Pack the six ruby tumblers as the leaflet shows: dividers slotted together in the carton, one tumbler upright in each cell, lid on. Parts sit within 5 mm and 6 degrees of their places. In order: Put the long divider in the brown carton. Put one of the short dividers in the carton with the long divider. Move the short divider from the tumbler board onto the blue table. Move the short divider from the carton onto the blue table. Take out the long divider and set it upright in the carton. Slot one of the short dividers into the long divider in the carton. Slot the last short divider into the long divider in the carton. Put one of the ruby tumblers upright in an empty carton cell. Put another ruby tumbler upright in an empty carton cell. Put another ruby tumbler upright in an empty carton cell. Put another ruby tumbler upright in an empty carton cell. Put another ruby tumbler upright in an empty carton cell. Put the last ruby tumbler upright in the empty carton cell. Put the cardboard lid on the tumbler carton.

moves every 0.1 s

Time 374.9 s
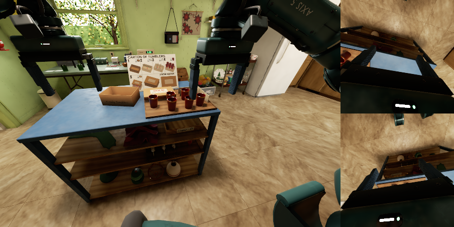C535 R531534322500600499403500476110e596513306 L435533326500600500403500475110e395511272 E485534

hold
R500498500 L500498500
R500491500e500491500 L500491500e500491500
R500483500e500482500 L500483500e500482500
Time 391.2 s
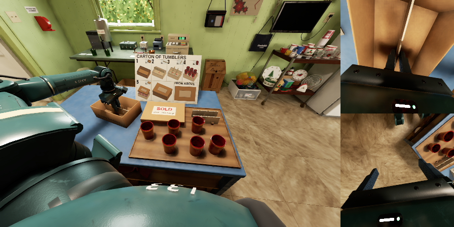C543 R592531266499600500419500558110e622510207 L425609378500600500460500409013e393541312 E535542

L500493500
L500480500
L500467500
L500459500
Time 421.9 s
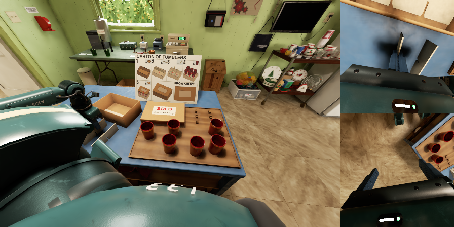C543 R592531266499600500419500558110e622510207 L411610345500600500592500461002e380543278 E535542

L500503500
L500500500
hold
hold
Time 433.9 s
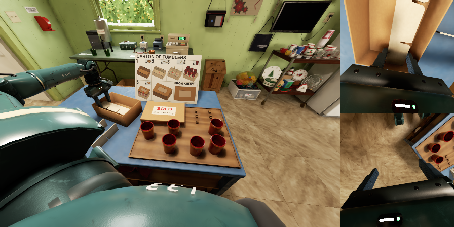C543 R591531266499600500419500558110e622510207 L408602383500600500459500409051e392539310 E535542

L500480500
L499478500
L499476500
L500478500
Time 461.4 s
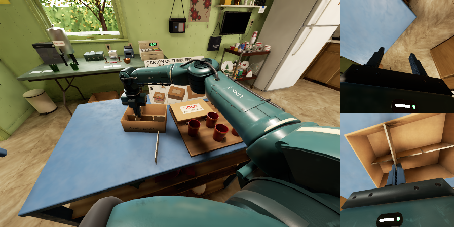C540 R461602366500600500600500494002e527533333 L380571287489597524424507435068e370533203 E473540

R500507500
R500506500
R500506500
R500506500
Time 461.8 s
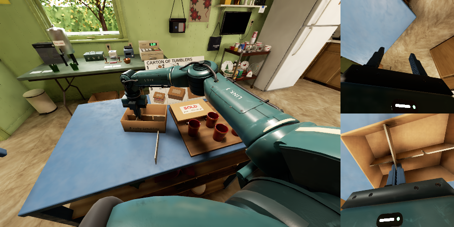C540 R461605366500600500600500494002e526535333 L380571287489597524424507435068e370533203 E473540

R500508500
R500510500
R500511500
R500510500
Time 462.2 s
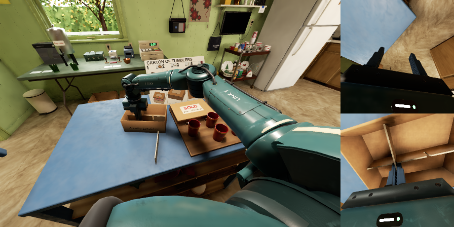C540 R461608366500600500600500494002e526537333 L380571287489597524424507435068e370533203 E473540

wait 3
R500501500
R500502500
hold
hold
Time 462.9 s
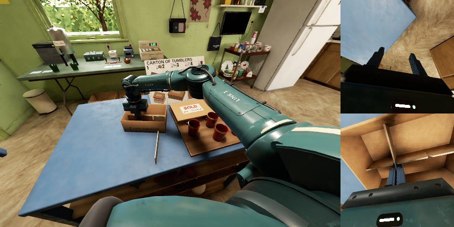C540 R461610366500600500600500494002e526538333 L380571287489597524424507435068e370533203 E473540

R500502500499500500515
R500502500499500500511
R500501500500500500500
hold
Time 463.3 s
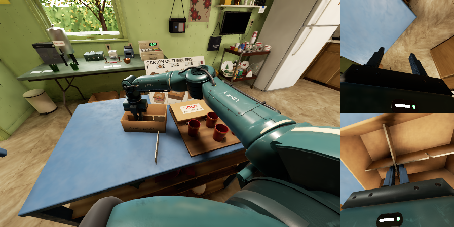C540 R461610366500600499600500494013e526538333 L380571287489597524424507435068e370533203 E473540

R500493500
R500481501
R500470500
R500463499
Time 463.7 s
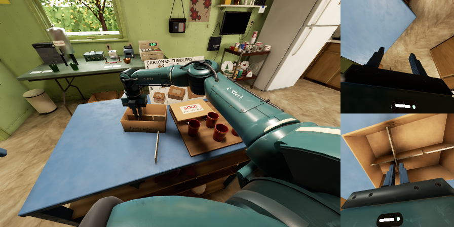C540 R461601366500600500600500494013e527534333 L380571287489597524424507435068e370533203 E473540

R503462494
R508466486
R516477475500499500500
R522489464e532482504
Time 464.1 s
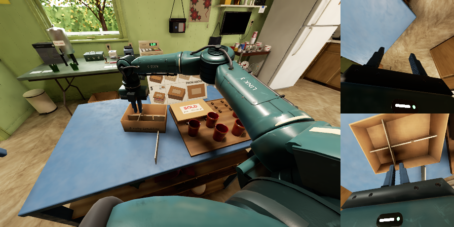C540 R465588358499600500600501495013e534525334 L380571287489597524424507435068e370533203 E473540

R525497458500499499513e533484502
R526500457500498499500
R526501457
R526501456499499500500
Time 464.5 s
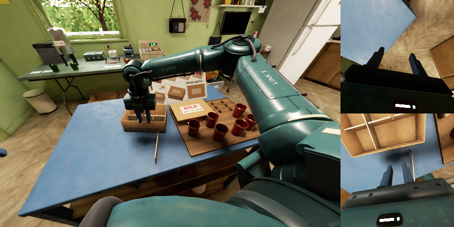C540 R476588339500600501600500496026e548520334 L380571287489597524424507435068e370533203 E473540

R526503457499499500500
R525506459499499499500
R520508466
R514508476
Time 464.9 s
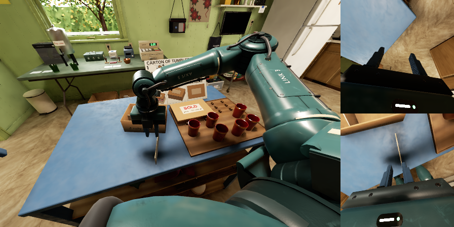C540 R485590322500600500600500498026e557519334 L380571287489597524424507435068e370533203 E473540

R508507486e503497499
R503504494e501499500
R500501498
hold
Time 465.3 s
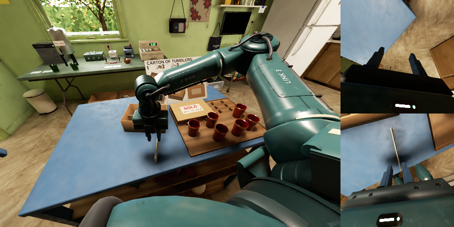C540 R487592320500600500600500497026e558519334 L380571287489597524424507435068e370533203 E473540

hold
hold
R501514500
R502527500500500501500
R502532500
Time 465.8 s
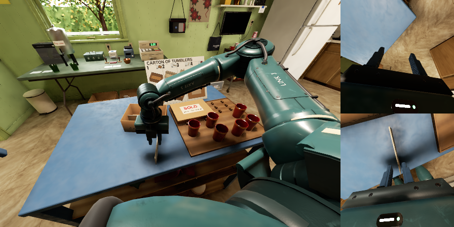C540 R487599320500600499600500498026e557522334 L380571287489597524424507435068e370533203 E473540

R502530500
R501526500
R500521501e497507502
R500512500
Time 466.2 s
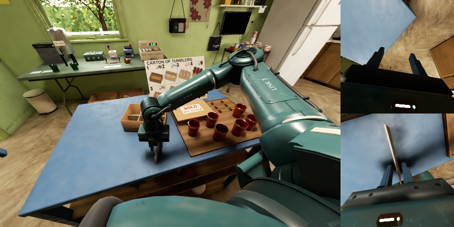C540 R488610320500600499600500497026e556527336 L380571287489597524424507435068e370533203 E473540

R500504500
hold
R500500500500500500474
hold
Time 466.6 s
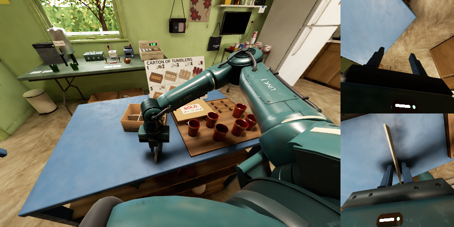C540 R488610320500600499600500497025e555527336 L380571287489597524424507435068e370533203 E473540

hold
hold
hold
hold
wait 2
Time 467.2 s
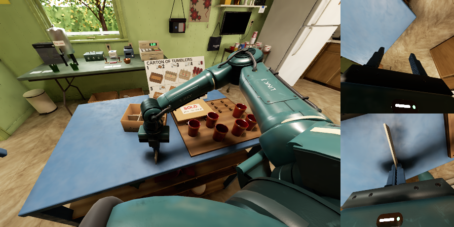C540 R488610320500600499600500498002e555527336 L380571287489597524424507435068e370533203 E473540

R500488500
R500475500
R500465500
R500461500
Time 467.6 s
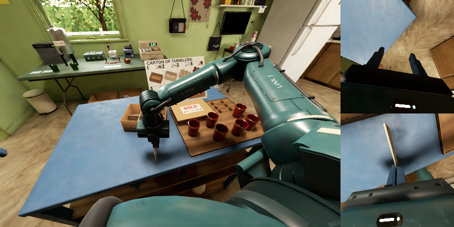C540 R488603320500600500600500498002e558523335 L380571287489597524424507435068e370533203 E473540

R500460502
R500462506500501500500
R496470520
R493480534e499493498
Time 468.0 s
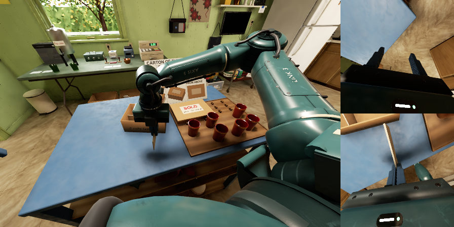C540 R487585324499600500600501497002e560517333 L380571287489596524424507435068e369533203 E473540

R491490544500501500500
R490497548
R490500548501501500500
R490502548
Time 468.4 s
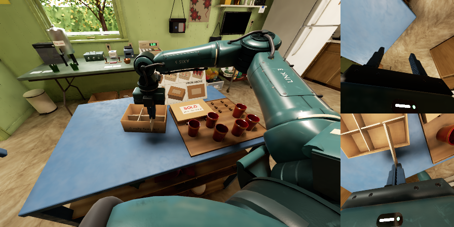C540 R483582344499600499600501495002e557518333 L380572287489597524424507435068e370533203 E473540

R490505547501501500500
R491508543
R493510532
R495510520
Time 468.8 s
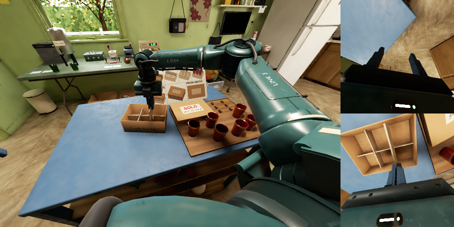C540 R480585362500600499600500494002e549522335 L380572287489597523424507435068e370533203 E473540

R497507510
hold
hold
hold
hold
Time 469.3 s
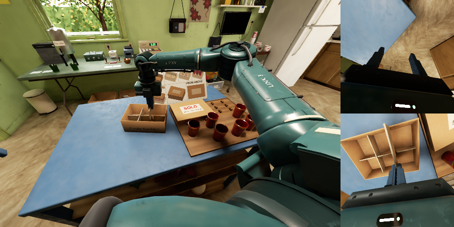C540 R479587364499600500600501494002e548523335 L380572287489597524424507435068e370533203 E473540

R499501499496501500500
R499502498493501500500
R499504499
R499506500
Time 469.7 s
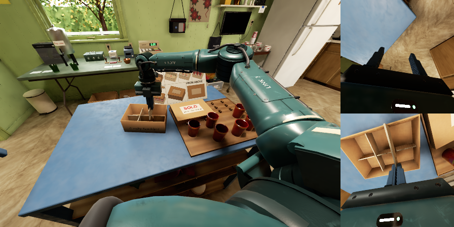C540 R479588364499600494600500493002e547525335 L380572287489597524424507435068e370533203 E473540

R500506501
R500506503501500499500
R500506502503500499500
R500508500505500500500
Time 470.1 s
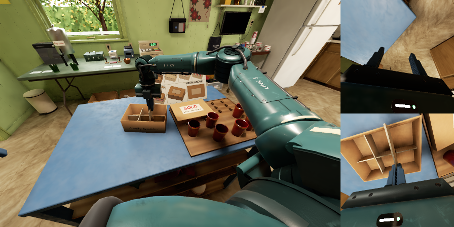C540 R479590365500600495600500494002e546526336 L380572287489597524424507435068e370533203 E473540

R500511499
R500514499
R500515500
R500514500
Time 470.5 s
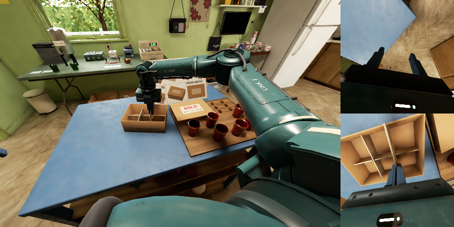C540 R479596364500600499600500494002e547528336 L380572287489597524424507435068e370533203 E473540

R500513500501500500500
R500513500e499502500
R500512500
R500512500
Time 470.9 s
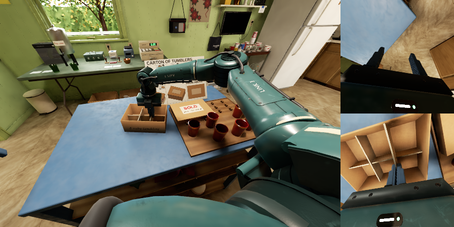C540 R479601364500600500600500494002e546530336 L380571287489597524424507435068e370533203 E473540

R500514500
R500515500
R500514500
R500511500
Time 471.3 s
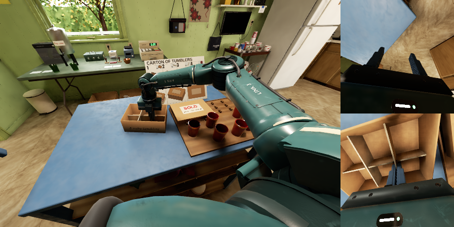C540 R479608364500600500600500494002e545533337 L380571287489597524424507435068e370533203 E473540

R500506500
hold
hold
R500501500
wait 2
R500501500500500500515
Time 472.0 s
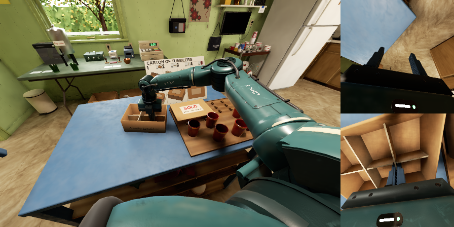C540 R479609364500600500600500494002e545533337 L380571287489597524424507435068e370533203 E473540

R500501500500500500511
hold
hold
R500492500
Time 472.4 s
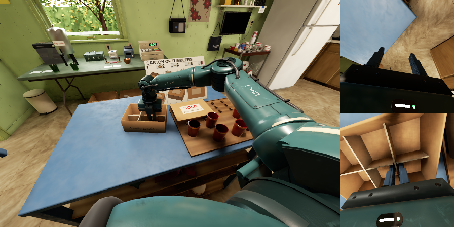C540 R479609364500600500600500494013e545534337 L380571287489597524424507435068e370533203 E473540

R500479500
R500467500
R501459499
R511461497501500500500
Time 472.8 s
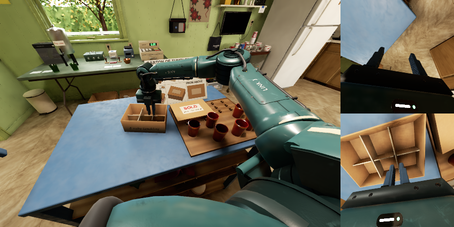C540 R480594364500600500600500494013e547528336 L380571287489597524424507435068e370533203 E473540

R527472494503499501500
R541484491506498502500
R549493488507497502500
R552498487507497502508e558497486
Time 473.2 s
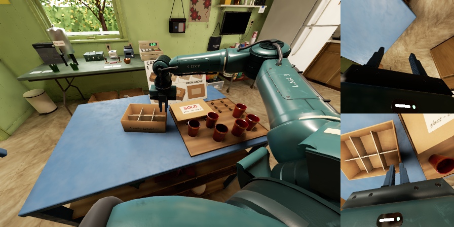C540 R495588360497600508600503496013e567522333 L380571287489597524424507435068e370533203 E473540

R553500487507497502500e558500481
R553500487507497502500
R554501487507497501500
R553502488506498501500
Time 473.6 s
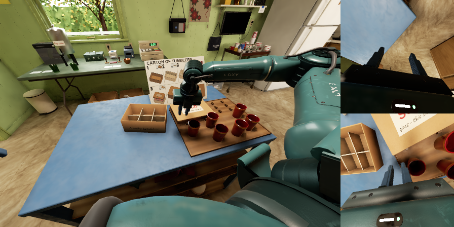C540 R521588353493598520600507502021e592525322 L380572287489597524424507435068e370533203 E473540

R551504488506498501500
R543506489504498500500
R531508492502499500500
R518508496
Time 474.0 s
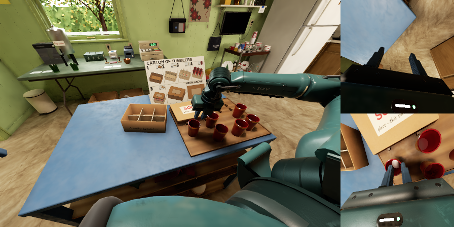C540 R536590349491596525600508504021e610534308 L380571287489597524424507435068e369533203 E473540

R508505498
hold
hold
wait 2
R500509498
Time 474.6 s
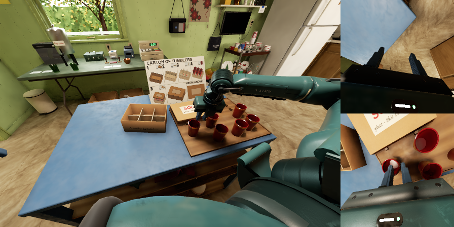C540 R538592348492596525600508504021e612535306 L380571287489597524424507435068e370533203 E473540

R500519497
R500522498
R500520500
R500512500
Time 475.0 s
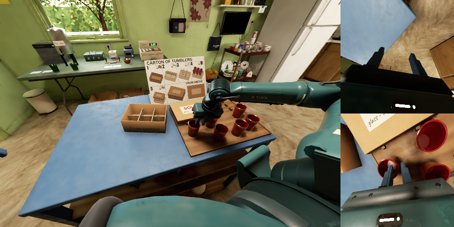C540 R538600347492597525600507504021e611537306 L380571287489597524424507435068e370533203 E473540

hold
hold
R500500500500500500479
hold
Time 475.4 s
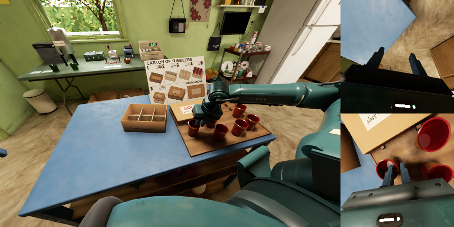C540 R538601347492596525600507504013e611537306 L380571287489597524424507435068e370533203 E473540

hold
hold
hold
hold
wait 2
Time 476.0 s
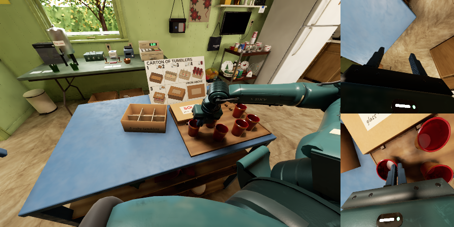C540 R538601347492596525600507504005e611537306 L380571287489597524424507435068e370533203 E473540

R500487500
R500473500
R500463500
R499459500
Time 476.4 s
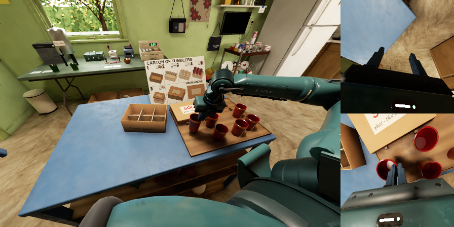C540 R538589347492596525600507504005e612536305 L380571287489597524424507435068e370533203 E473540

R494458502e495487505
R487462505500499500500e489481511
R473474511
R459487517500498500500
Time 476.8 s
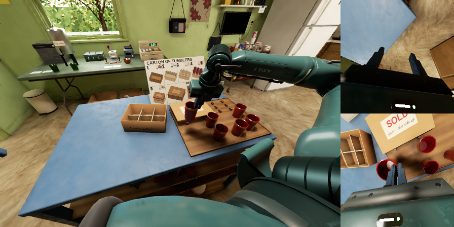C540 R530575351492597525600507505005e606528311 L380571287488596524424507435068e369533203 E473540

R452496520501497500500
R451499520501497500500
R451499520500497501500
R450499520500497501500
